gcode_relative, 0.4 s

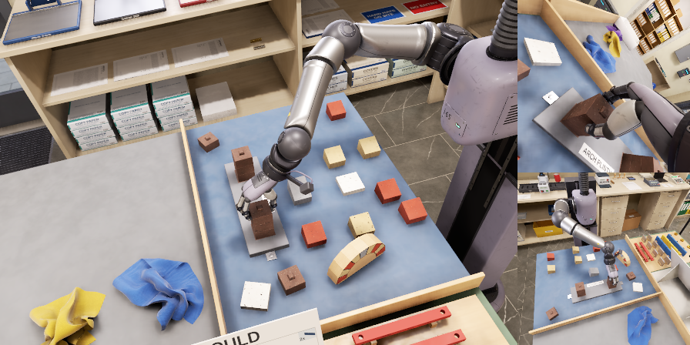R 624 40 91, 0 0 -100, 100 2 0, 43, tips 12 11 104, 20 66 105, 5 66 105, -9 36 47. Base. Camera 699 637 868, -10 -68 -73, -96 25 -10

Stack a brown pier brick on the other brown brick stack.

G91 G1 X-0.6 Y-0.2 Z2.4 A0.0 B0.0 C0.0 S44.6
M100 (thumb) -1.5 -23.2 3.9
M100 (index) 0.9 12.0 1.3
M100 (middle) 0.3 13.2 3.2
